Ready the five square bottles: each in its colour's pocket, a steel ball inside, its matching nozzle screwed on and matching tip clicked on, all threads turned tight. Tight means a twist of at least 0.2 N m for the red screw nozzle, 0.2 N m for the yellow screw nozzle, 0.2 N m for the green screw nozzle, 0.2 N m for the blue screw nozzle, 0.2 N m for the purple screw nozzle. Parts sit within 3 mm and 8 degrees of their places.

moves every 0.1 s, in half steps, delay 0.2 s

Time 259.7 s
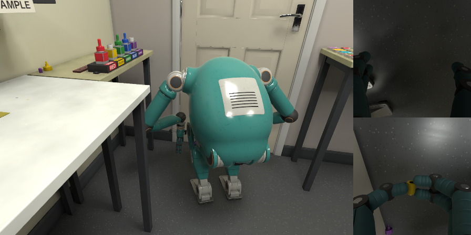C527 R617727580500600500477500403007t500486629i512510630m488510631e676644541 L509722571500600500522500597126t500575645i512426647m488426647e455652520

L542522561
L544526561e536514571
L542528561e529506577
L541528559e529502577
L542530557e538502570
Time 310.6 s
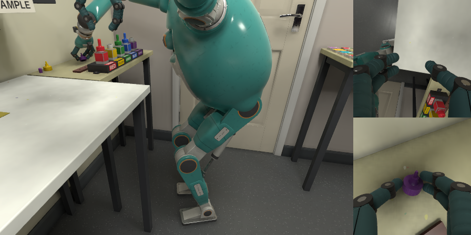C527 R379555531458577549562485577031t500475646i512521646m488525647e431478564 L449508406500600500400500508042t500530646i512471647m488471646e489467345

R502498499t500492500i500510501
R503490497i500506500
R505476495
R509460489
R512446484
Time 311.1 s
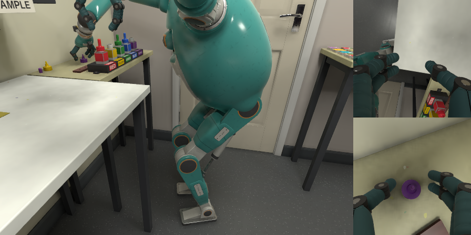C527 R379554531458576549562485577052t500465646i512533647m488534647e432478564 L449508406500600500400500508042t500530646i512471647m488471646e489467345

R513448486
R509458489
R504476493
R501492498
hold
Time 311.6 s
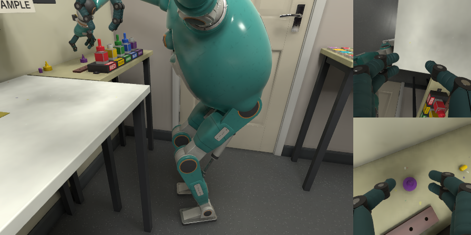C527 R382541527458577549562485577053t500464646i512535646m488535647e433472564 L449508406500600500400500508042t500530646i512471647m488471646e489467345

hold
R500502500497500497500t500503500i500497500m500497500
R498502501494500491500t500506499i500496500m500495499
R497504503486500487500t500502500i500497500m500497500
R495506505479500483500t500507499i500494499m500494499
R496506507476500480500t500499500i500500501m500501500e514500527
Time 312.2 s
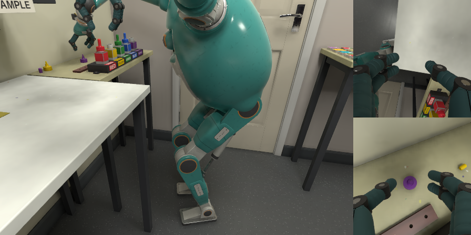C527 R382541527460579547562485577049t500467645i512533646m488533647e434472564 L449508406500600500400500508042t500530646i512471647m488471646e489467345

R496506507475500478500i500501500m500501500
R495506505475500478500
R493508506475502478500i500501500
R493510506473502478500
R495508505473500478500
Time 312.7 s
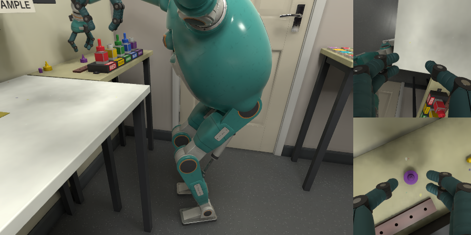C527 R381543528476593528560491580046t500468645i512531646m488531646e437473572 L449508406500600500400500508042t500530646i512471647m488471646e489467345

R495508505476500480500
R495506505478500481500
R497506503484500486500
R499504502489500491500
hold
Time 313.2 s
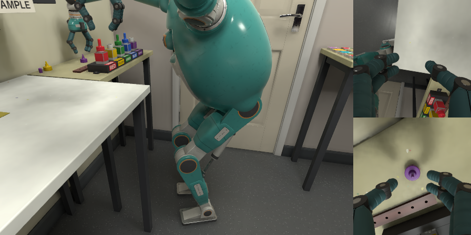C527 R380546529494600507559498580047t500468645i512532647m488531646e438477575 L449508406500600500400500508042t500530646i512471647m488471646e489467345

hold
hold
hold
R499526502t500503500i500496500m500496500
R497548503t500504500i500495500
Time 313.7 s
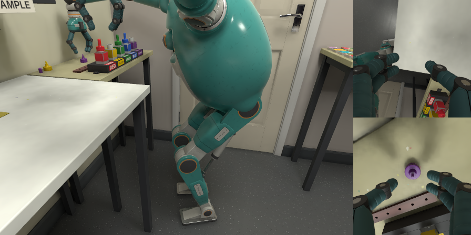C527 R380546530500600500559500581047t500468645i512532647m488531646e438478576 L449508406500600500400500508042t500530646i512471647m488471646e489467345

R497552503t500504500i500495500m500496500
R498540501t500504500i500495500m500496500
R500524500t500504500i500495500m500496500
Rt500504500i500495500m500496500
Rt500504500i500495500m500496500
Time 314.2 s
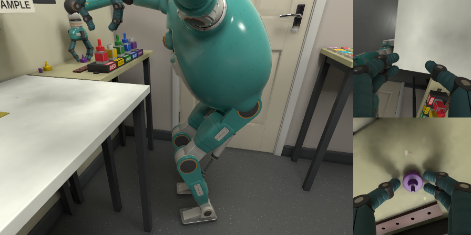C527 R380557530500600500559500581036t500473645i512525647m488526646e437483575 L449508406500600500400500508042t500530646i512471647m488471646e489467345

Rt500504500i500495500m500496500
Rt500504500i500495500m500496500
R500498500t500499500i500500499m500499500
R500494500t500505498i500496498m500497499
R500488500t500511496i500492497m500493498
R500480500t500516495i500488497m500489497e499486498
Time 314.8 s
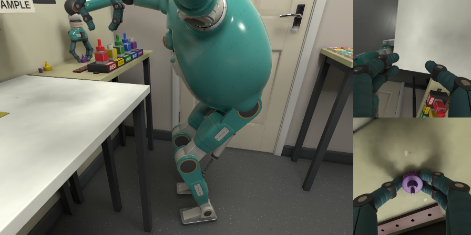C527 R380557530500600500559500581028t500476646i512520647m488522647e437483575 L449508406500600500400500508042t500530646i512471647m488471646e489467345

R500478500e501484496
R500484500m500489496
Ri500488496
hold
hold
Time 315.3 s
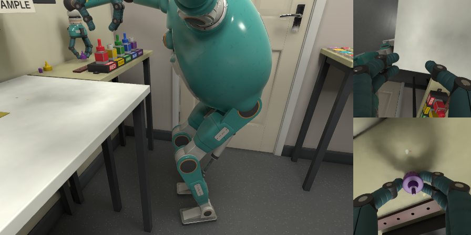C527 R380553530500600500559500581025t500479645i512520647m488521646e437480575 L449508406500600500400500508042t500530646i512471647m488471646e489467345

R510494506500488500500
R521486517500472500500
R538474531500450500500
R553464543499428498500
R564458551499416498500
